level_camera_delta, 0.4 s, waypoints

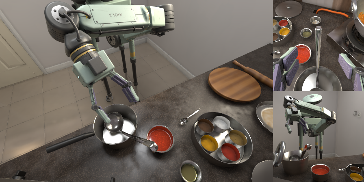R -60 296 197, 50 69 -52, -71 -2 -70, 80. Camera 1374, -4 76 65, 100 5 0

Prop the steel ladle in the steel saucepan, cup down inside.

done
